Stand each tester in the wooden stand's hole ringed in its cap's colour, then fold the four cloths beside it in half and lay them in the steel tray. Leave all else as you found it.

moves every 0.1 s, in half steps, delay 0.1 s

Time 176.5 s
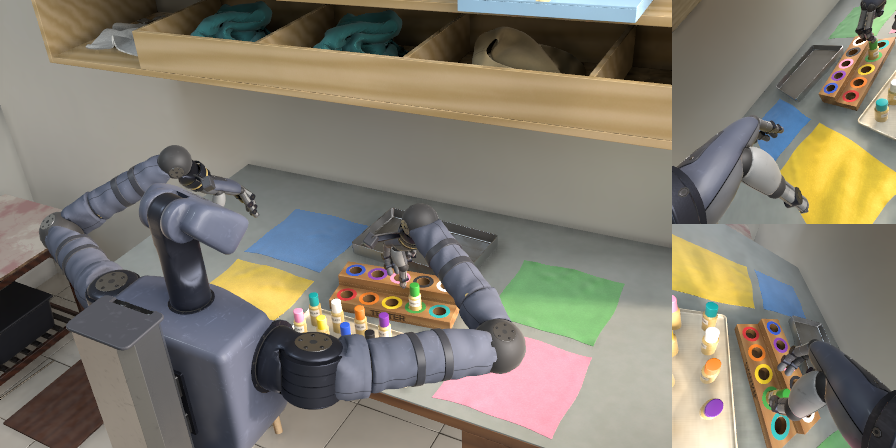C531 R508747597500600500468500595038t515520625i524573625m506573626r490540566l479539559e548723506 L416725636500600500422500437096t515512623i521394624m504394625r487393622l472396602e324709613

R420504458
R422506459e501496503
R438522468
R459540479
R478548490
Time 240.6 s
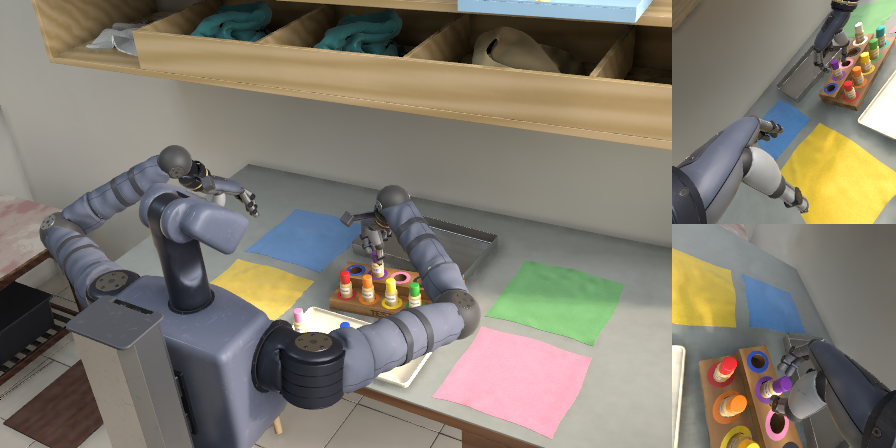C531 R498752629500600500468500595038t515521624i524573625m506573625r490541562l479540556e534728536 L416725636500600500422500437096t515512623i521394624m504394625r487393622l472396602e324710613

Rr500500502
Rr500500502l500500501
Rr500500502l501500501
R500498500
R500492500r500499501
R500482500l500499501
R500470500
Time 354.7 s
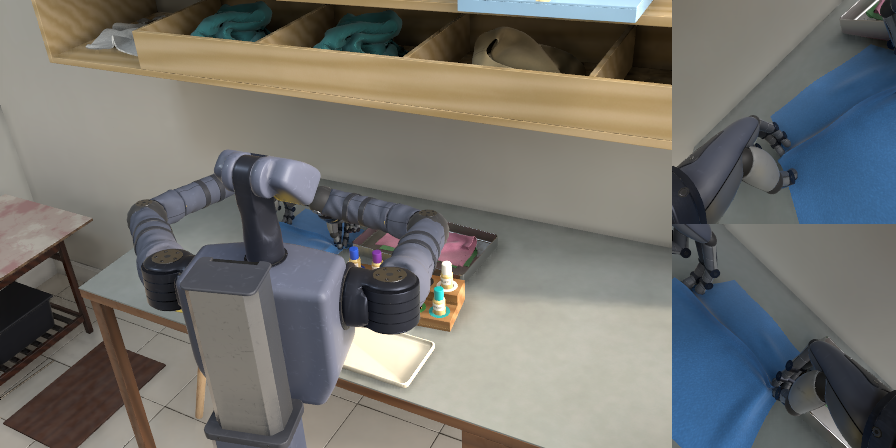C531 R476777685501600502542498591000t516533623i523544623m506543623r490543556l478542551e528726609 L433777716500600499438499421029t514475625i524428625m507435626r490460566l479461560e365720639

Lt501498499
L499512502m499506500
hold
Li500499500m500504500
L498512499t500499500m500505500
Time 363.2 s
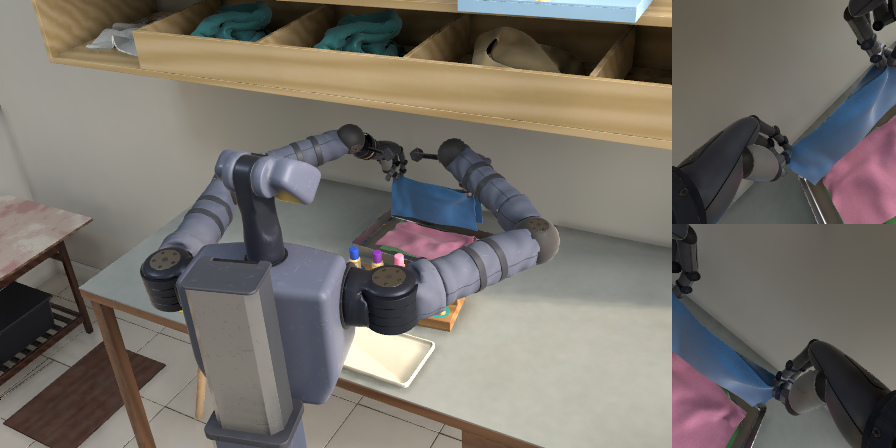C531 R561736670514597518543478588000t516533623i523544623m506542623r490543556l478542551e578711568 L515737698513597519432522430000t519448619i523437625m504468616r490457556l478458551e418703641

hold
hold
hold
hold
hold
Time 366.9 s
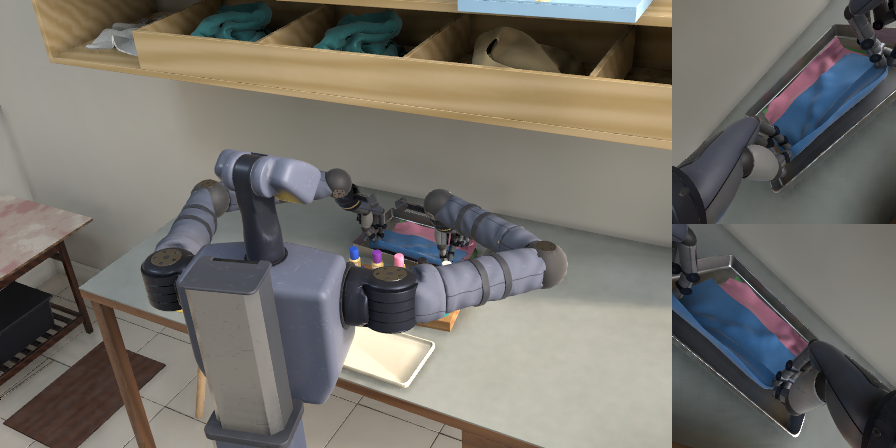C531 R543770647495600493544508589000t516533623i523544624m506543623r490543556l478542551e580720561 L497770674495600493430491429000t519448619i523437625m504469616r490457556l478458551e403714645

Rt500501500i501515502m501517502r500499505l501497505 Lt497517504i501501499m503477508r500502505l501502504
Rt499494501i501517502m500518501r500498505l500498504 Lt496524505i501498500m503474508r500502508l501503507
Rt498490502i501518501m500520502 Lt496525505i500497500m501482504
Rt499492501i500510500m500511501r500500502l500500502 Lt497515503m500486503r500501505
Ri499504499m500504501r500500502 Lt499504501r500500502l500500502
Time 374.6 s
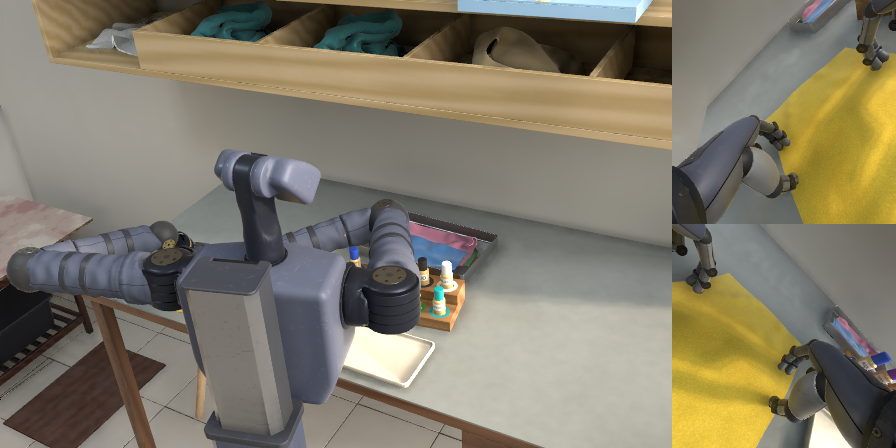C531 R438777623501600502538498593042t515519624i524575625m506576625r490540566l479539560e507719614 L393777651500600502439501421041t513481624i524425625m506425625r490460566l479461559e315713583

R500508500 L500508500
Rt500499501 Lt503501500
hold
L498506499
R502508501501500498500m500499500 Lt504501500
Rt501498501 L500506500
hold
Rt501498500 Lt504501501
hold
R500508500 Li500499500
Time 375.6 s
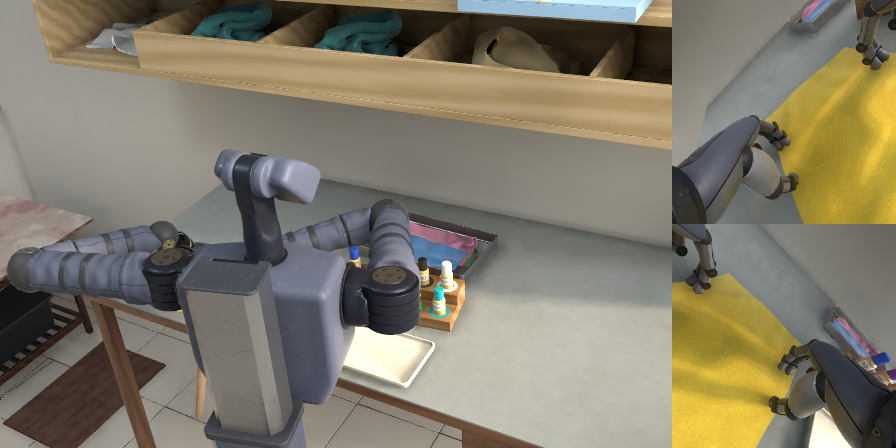C531 R438777623501600501538499593041t515519624i524575625m506575625r490540566l479539560e507720614 L393777651500600502438501421042t514482624i524425625m506425625r490460566l479461559e315713583

Rm500501500 L500508500498500499500
R500508500500500500500 Lt505501501
hold
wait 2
Rt501497501 L499508497498500499500
L499508497497500501500
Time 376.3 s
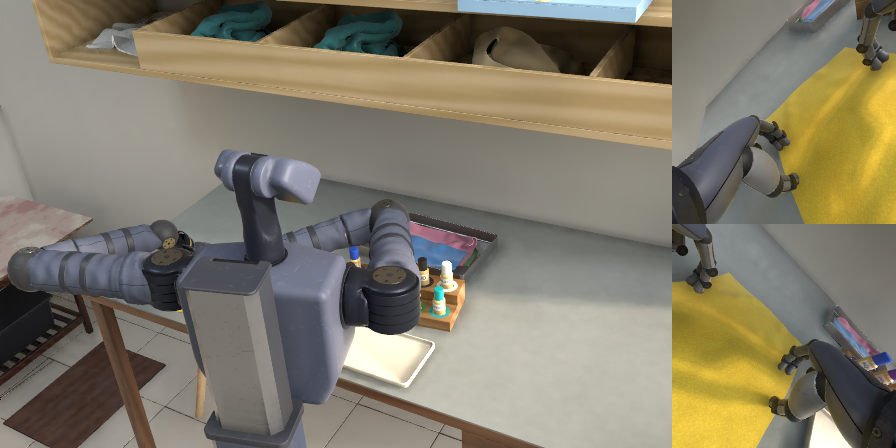C531 R438777623500600501538499593042t515519624i524575625m506575625r490540566l479539560e507720614 L393777651500600501438501421042t514482625i524424625m506425625r490460566l479461559e315713584

Lt505501500
L501508498i500501500
hold
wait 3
Rt501504500i500495500m500495500 L499510497t500495500i500505500m500505500
Rt500505500
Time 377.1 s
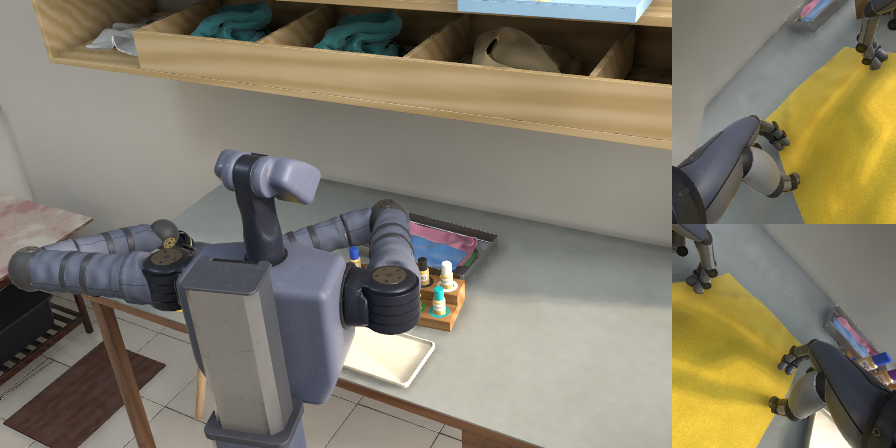C531 R438777623500600501538499593042t515519625i524575625m506575625r490540566l479539560e507720614 L393777651499600500438500421042t516482625i524425625m506425625r490460566l479461559e315713584

Rm500495500 Lt500495500m500505500
Rt500505500i500495500m500495500 L500508500t500494500i500505500m500505500
Rt500506500m500495500 Li500505500m500505500
Ri500495500m500495500 L499510502t500494500i500505500m500505500
Rt501502499i500495500m500495500 Lt501498499i500505500m500505500
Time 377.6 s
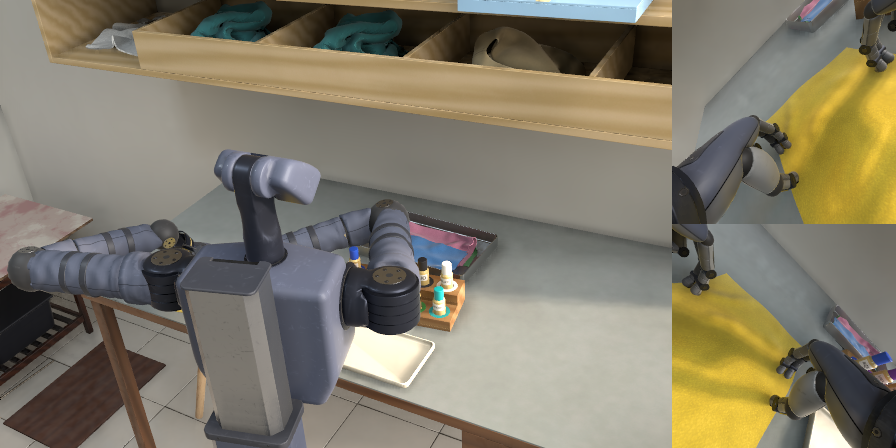C531 R438777623500600501537499593031t514521625i524567625m506567625r490540566l479539560e507720614 L393777651499600500438500421034t514480625i524431626m506432625r490460566l479461559e315713584

Ri500495500m500495500 Li500506500m500505500
R503510503i500495500m500495500 L499508502i500506500m500505500
Ri500495500m500495500 Li500506500m500505500
Rt500502500i500495500m500495500 L496510498i500507500m500505500
Ri500495500m500495500 Li500503499m500506499
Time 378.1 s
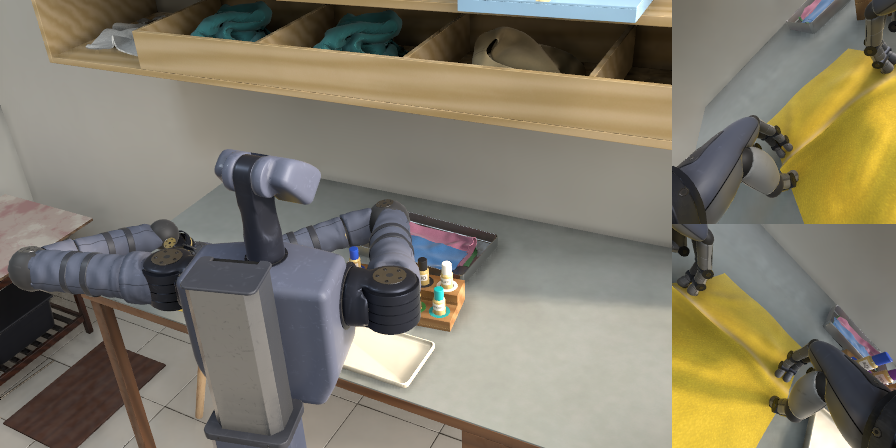C531 R438777623500600501538499593026t515519624i524559625m506561625r490540566l479539560e507720614 L393777651500600501438500421026t515478624i524436626m506439626r490460566l479461559e315713584

Ri500495500m500495500 L497512497m500506500
Ri500495500m500494500 Lm500505500
Ri500494500m500494500 Lm500505500
Ri500494500m500494500 Li499501500m500505500
Ri500494499m500499500 Lm500505500
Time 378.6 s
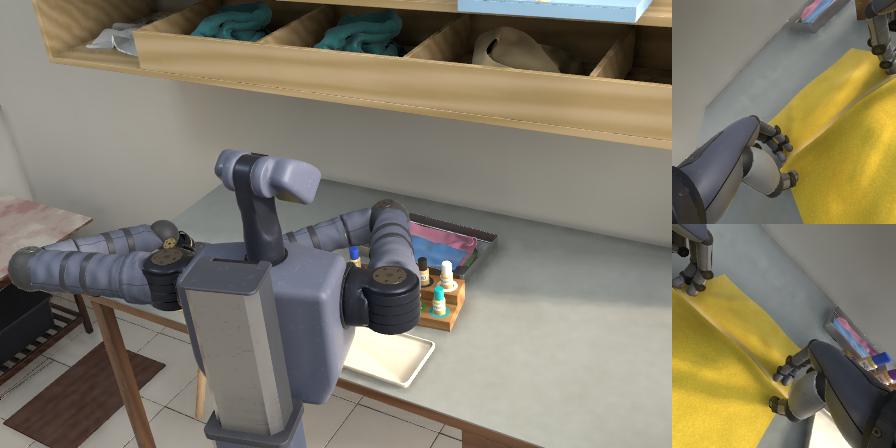C531 R438777623500600501538499593020t515519624i524552626m507554626r490540566l479539560e507720614 L393777651500600501438501421021t515478624i524437626m507447625r490460566l479461559e315713584

Rt501519497i498493497m499493496r500500499l500500499 Lm500505500
Rt503534490i496488494m498487492r500500497l501500497 Lt501485498i499508498m499506497r500500499l500500499
R502510501t505544483i494484491m498482489 Lt503470491i498515495m498512492r500500497l501500497
R501508503t504536484i495488493m500486492r500500497l501501497 Lt504461484i497520492m498516489
Ri495487493m500491496r500500497l501500497 Lt503470486i497517493m498514491r500500497l501499497
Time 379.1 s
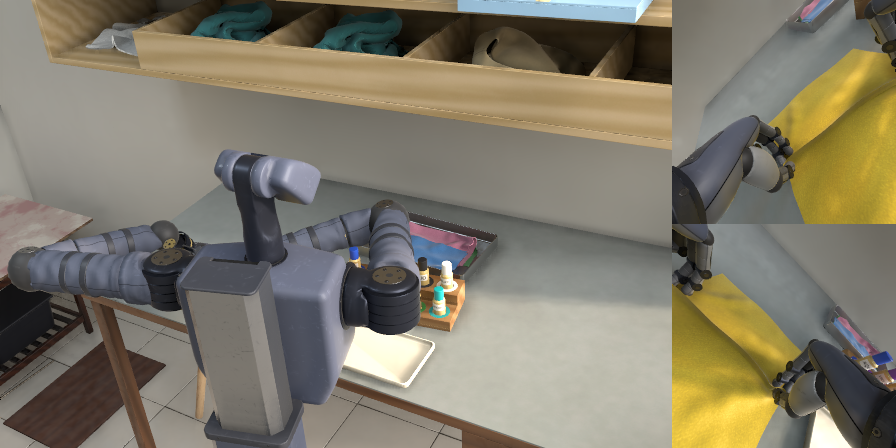C531 R438777623500600501537499593000t515532623i522543623m505543620r490540563l479539557e507720614 L393777651500600500438500421000t517463621i523446623m506455622r490460564l479461558e315713584

R502508501m499489495l500500498 L499506502r500500497l501499497
Rt504534484m499488494r500500497l500500498 L499508502m498514492r500500497
R501510503t504536484m498487493l500500498 Lt503472487i498513495m498515492r500500497l500500498
Rr500501497l500501498 Lt503472486i498514494m498515491r500500497l500500498
Ri494485492l500501498 Lt503471486i498515494l500500498
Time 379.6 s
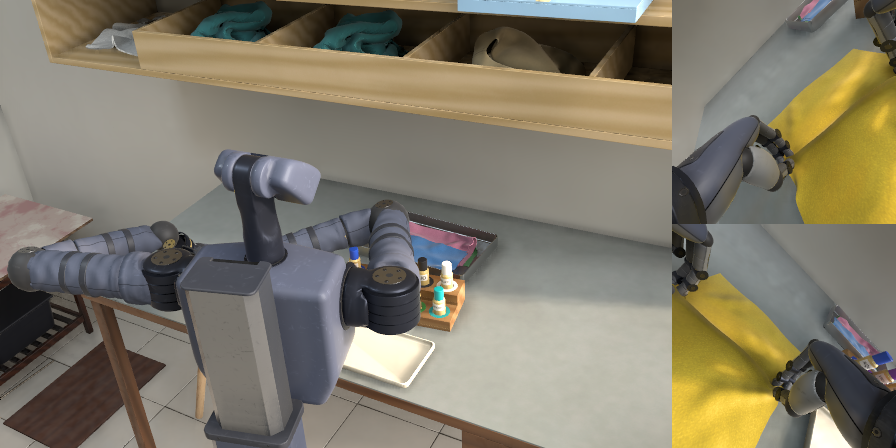C531 R438777623500600501537499593000t515533623i522544623m506542622r490540559l479539553e507720614 L393777651500600500438500421000t517462622i522449623m506456623r490460560l479460554e315713584

Rt505536483 Lt502470485r500499497l500499498
Rr499501499l500501499
Rl500501499 Lt502469485i494515494
Lt502468484r499499499l500499499
Rr500501499
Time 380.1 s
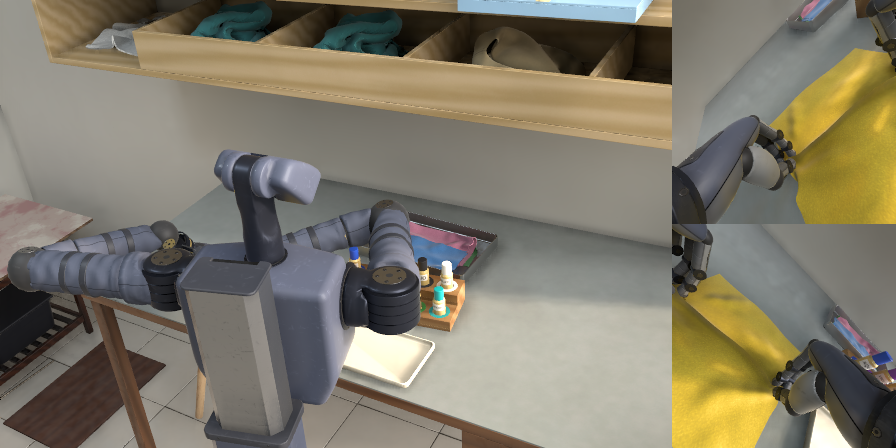C531 R438777623500600501537499593000t515533623i523544623m506542622r490542557l478541551e507720614 L392777651500600501438500421000t519463622i526451624m505460622r491459557l479459551e315713584

Lt501467483r499499499
Rr500501499 Lr500498499
Lt501466483
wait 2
R503508503e503510499 L500510500i492514493
R503504503e501516498 L500506500
R501498503 L500500500i492515493
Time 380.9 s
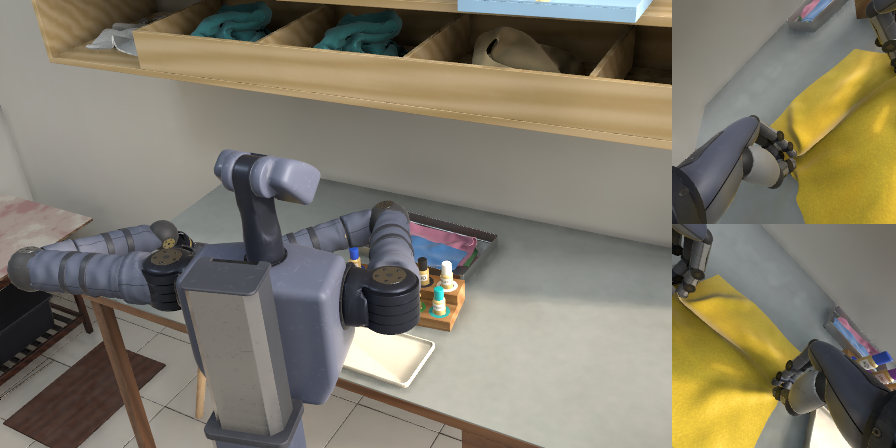C531 R438777623500600501537499593000t516533623i523544624m506542622r490543556l478541551e507721614 L393777651500600500438500421000t519462623i526450624m505461621r490457556l478458551e315713584

R501490503 L499492502i493516492
R499480502m498487491 L499482502
R500474500t504536482 L501474498t501467482
R501472498 L501470498
R501472498 L500472500
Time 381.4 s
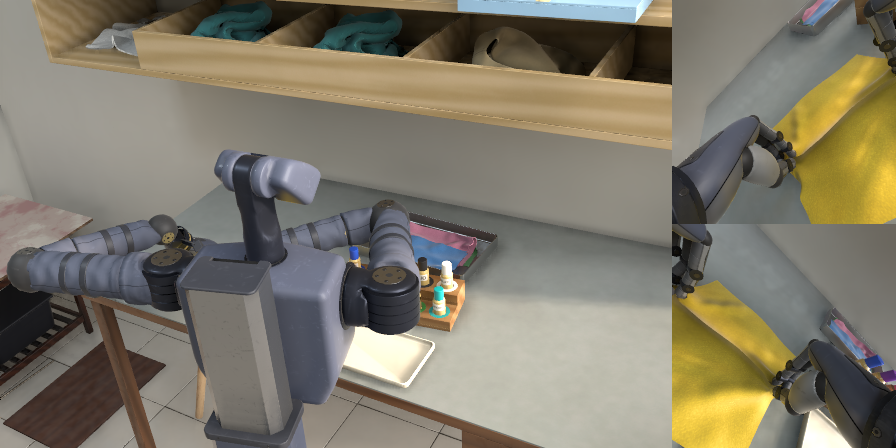C531 R438772623501600501538499593000t516534623i523545624m506543623r490543556l478541551e507720614 L393773651499600500438499421000t519462623i526450625m505461621r490457556l478458551e315713583

R500478500 L500478500
R500482500 L500482500
R500488500 L500488500
R500494500 L500492500
hold
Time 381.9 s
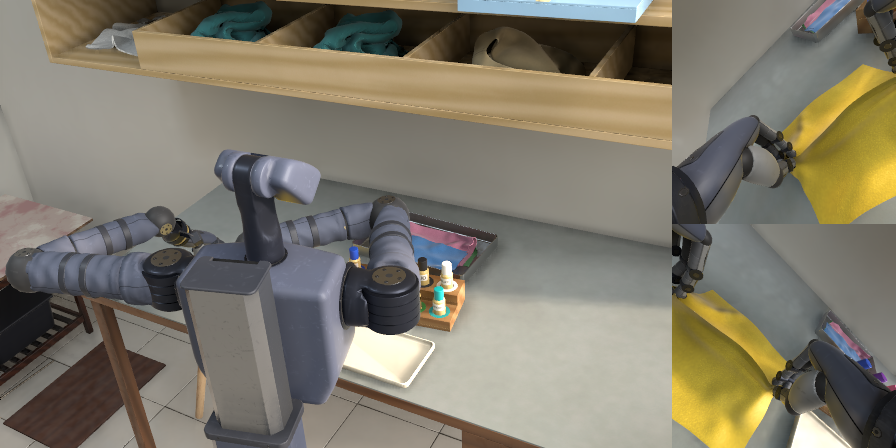C531 R438767623501600501538499593000t516534623i523545624m506543623r490543556l478541551e507717614 L392768651499600500438499421000t519462623i525450625m505461621r490457556l478458551e315713582

hold
hold
R501496498e502488501 L502496501
R502490501e502476501 L502490501
R502480501e500460500 L502480501e500496500
R502472501e500448500 L502472501500502500500e500506500
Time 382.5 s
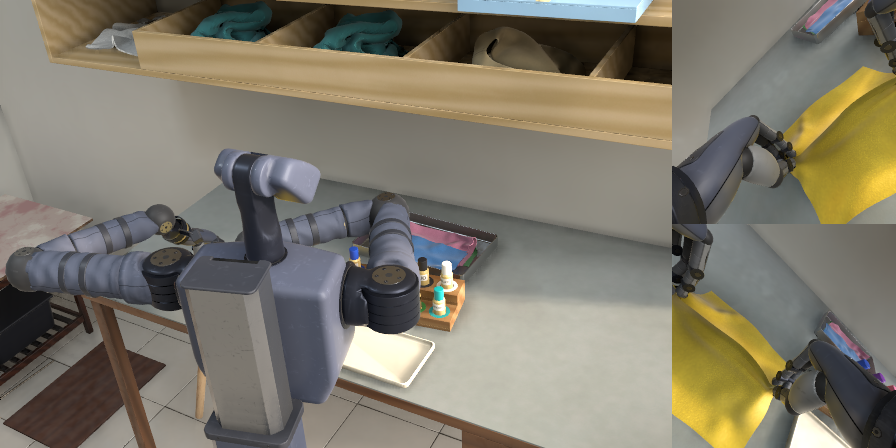C531 R438766623501600501538499593000t516534623i523545624m506543623r490543556l478541551e507715614 L393766651499600500438499421000t519462623i525450625m505461621r490457556l478458551e315712582

R502460501e497442497 L502462501
R501450503498502499500e502434495 L502450501500502500500
R502440505497502501500e503420488 L503440503
R506432507e506410481 L506432507500502500500
R513428519500502500500e514404473 L514430522
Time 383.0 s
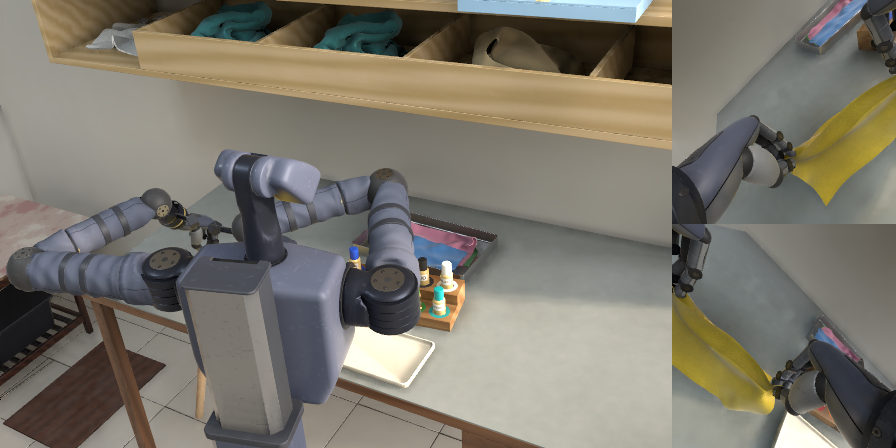C531 R439754624501600500539499592000t516534623i523545624m506543623r490543556l478541551e508697613 L393754652500600500437500422000t519462623i525450625m505461621r490457556l478458551e315713583

R521430536e524428476 L523432537501502498500
R530440551e534462482 L531442549501502498500
R537454560502500501500 L537454560503502499500
R542468567503500499500 L543466565503502499500
R546478569503500497500 L547476567503500497500
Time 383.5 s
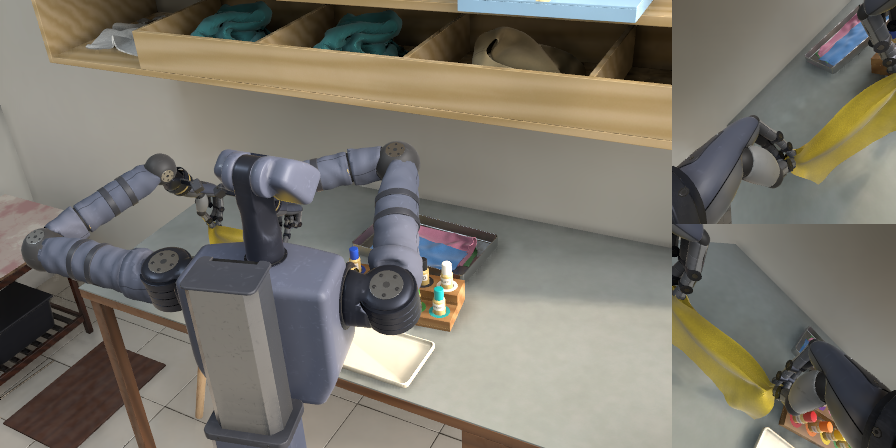C531 R445737635501600501540499592000t516534623i523545624m506543623r490543556l478541551e515681607 L400737663501600501435501424000t519462623i525450625m505461621r490457556l478458551e321709598

R549488568506502496500 L548488569506500496500
R551494568 L550496570
R551498568505500498500e529504493 L551500568505500498500
R551500568506500496500 L551500568506500496500
R549500568506500496500 L548500569506500496500e547490547
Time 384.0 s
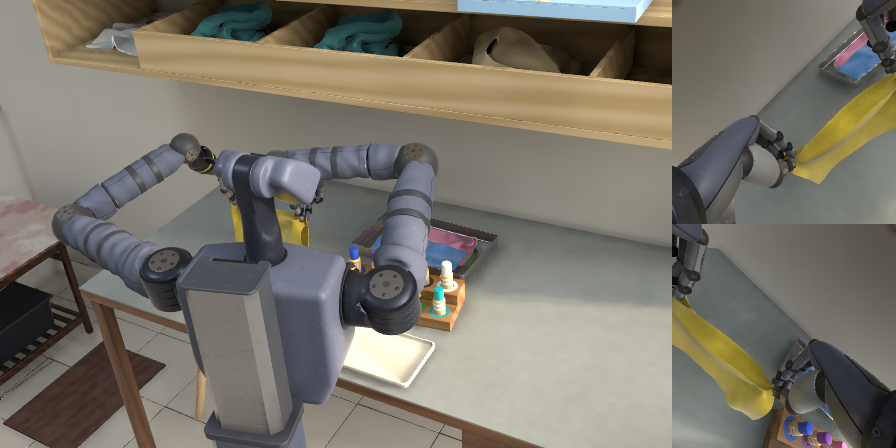C531 R458734654503600504540495591000t516534623i523545624m506542623r490543556l478541551e524682606 L413734682503600504435505424000t519462623i525450625m505461621r490457556l478458551e333706616

R549500568505500498500e523524502 L548500569506500496500
R551500568505500498500 L551500568505500498500
R551500567505500498500 L553500567505500498500
R555498564505502498500 L554500566506500496500
R556500560506502496500 L556500562506500496500
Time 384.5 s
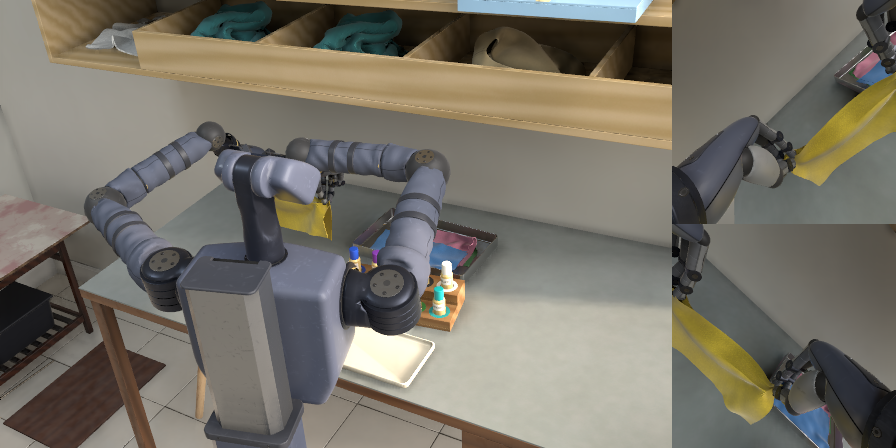C531 R472733674506599509540490591000t516534623i523545624m506542622r490543556l478541551e530687606 L427734702506600508435510425000t519462623i525450625m505461621r490457556l478458551e348704630

R562500552506500496500e523506493 L564500553506500496500
R574500541506500496500e532502488 L573500543506500496500
R580498527e543506482 L579500529505502498500m499509493
R583500515503502499500e550506476 L583500515504502500500
R583500500503502499500 L584500502505500498500
